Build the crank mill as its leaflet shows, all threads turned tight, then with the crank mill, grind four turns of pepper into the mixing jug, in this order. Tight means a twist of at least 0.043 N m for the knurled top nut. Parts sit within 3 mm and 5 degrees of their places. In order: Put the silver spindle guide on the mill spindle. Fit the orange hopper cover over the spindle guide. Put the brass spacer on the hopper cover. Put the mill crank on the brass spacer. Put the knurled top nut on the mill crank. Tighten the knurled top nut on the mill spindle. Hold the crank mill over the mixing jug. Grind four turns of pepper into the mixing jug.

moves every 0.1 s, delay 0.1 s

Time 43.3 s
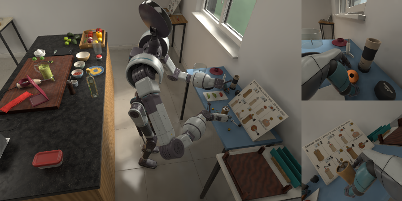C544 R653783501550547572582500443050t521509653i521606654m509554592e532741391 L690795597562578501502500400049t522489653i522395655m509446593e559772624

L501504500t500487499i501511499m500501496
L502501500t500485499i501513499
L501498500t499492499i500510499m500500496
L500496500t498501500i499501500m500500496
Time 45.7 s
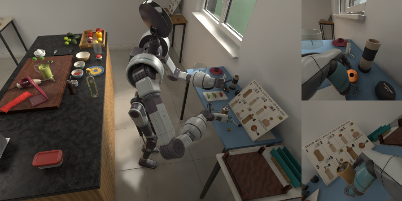C544 R654783501550547572582500443046t521511653i522602654m509554592e532741391 L689794597562579501502500400042t522485653i521398655m509446593e558772625

Rt500504500i500495500 Lt500496500i500505500
Rt500504500i500495500 Li500505500
Rt500504500i500495500 Lt500497500i500505500
Rt500504500i500495500 Lt500497500i500505500
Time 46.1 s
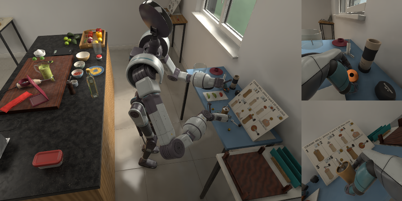C544 R654783501550547572582500443038t521516653i522596654m509554592e532741391 L689794597562579501502500400035t522480653i521404655m509446593e558772625

Rt500504500i500496500 Lt500497500i501505500
Rt500504500i501496500 Lt500501500i500501500
Rt500504500i500496500 Lt500492499i501508499m500500498
Rt500504500i500501500 Lt501482497i502517497m500501496
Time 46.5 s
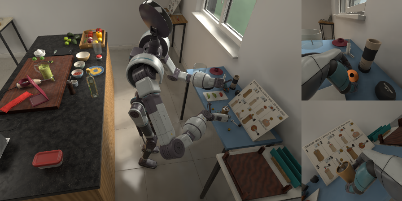C544 R654783501550547572582500443032t521520653i522591654m509554592e532741391 L689794597562579501502500400033t522480653i522406655m509446593e558772625

Rt500501500i499500500 Lt502476495i503523495
Rt501508499i501492499m500500499 Lm500500496
Rt501517497i502482497m500500496 Lt501476495i503523495m500500496
Rt502524495i504477495 Lm500500496
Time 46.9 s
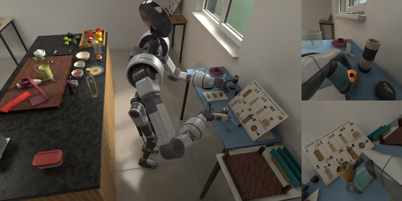C544 R654783501550547572582500443029t521522653i522590655m509554592e532741391 L689794597562579501502500400029t522477653i522408654m509446588e558772625

Ri503478495m500500496 Lm500500496
Rt502525495i504476494m500500496 L499499500m500500496
Rm500500496 L499497500
Rm500500496 L500492500t502476495m500500496
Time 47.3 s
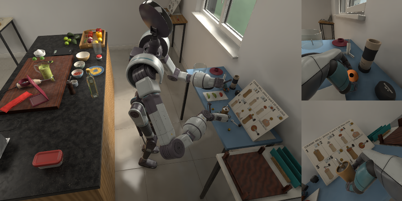C544 R654783501550547572582500443027t521524653i522589655m509554586e532741391 L689794597562579501502500400029t521477653i522408654m509446583e558772625

Ri503476494m500500496 L500486499500501500500
L499480494500503500500
Rm500500496 L496475488500506500500m500498498e504495507
L493471479500510500500e503494509
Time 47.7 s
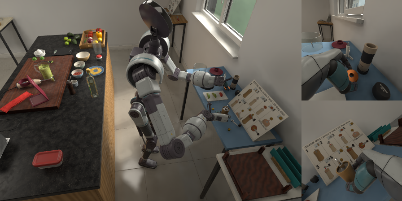C544 R654783501550547572582500443027t521524653i522589654m509554582e532741391 L688787595562579499499500400029t521477653i522408654m509446580e559771625

L491470472500514500500e502494510
Rm500502499 L487471464500517500500e500496509
L483473460500519500500e499497509
L480475458500520500500e498497509
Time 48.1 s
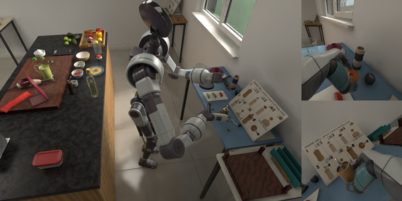C544 R654783501550547572582500443028t521524653i522589654m509555579e532741391 L684775582560579487478501402030t521477653i522408654m509444578e560769629

L478477457499520500500e498497508
L476479456499520500500e498497507
L474481456499521501500e499497506
L474482457500521501500e500497505
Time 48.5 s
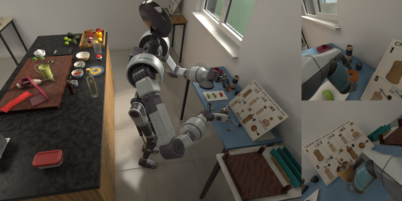C544 R654783501550547572582500443028t521524653i522589655m509556579e532740391 L674765562554579471451501413030t521477653i522408654m509444578e559768632

L473483456499521500500e502498504
L473484456499520500500e503498502
L473485456499520500500e505497500
L475483456499521500500t503476495e507496499
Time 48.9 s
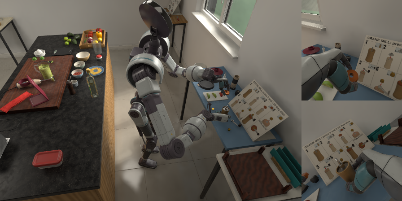C544 R654783501550547572582500443028t521524653i522589655m509556579e532741391 L663759543543579457428501430030t521477653i522408654m509444578e560767633

L476487457499521501500e509496497
L479488460499519501500e510497496
L482491464499517500500e510497495
L486495472499514500500e507498497
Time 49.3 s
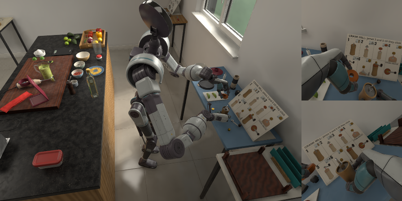C544 R654783501550547572582500443028t521524653i522589654m509556579e532741391 L653753525529579447412500452030t522477653i522408654m509444578e564766632

L491499480499510500500e504498498
L496501489499505500500
L499503496
L499503499500501501500
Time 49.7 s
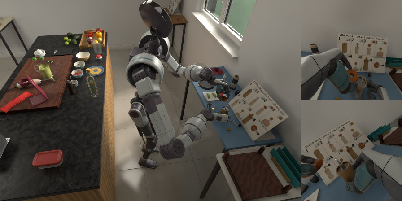C544 R654783501550547572582500443028t521524653i522589654m509556579e532741391 L649753518523579443407501463030t522477653i522408654m509444578e566765630

L500501500
hold
L500500500499500500500
hold
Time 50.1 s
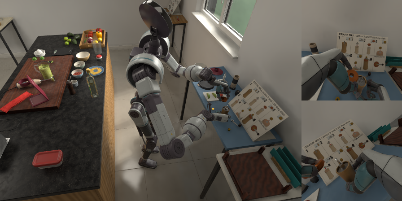C544 R654783501550547572582500443028t521524653i522589654m509556579e532741391 L649753518522579443407500464030t522477653i522408654m509444578e566765630

hold
hold
hold
R499500500
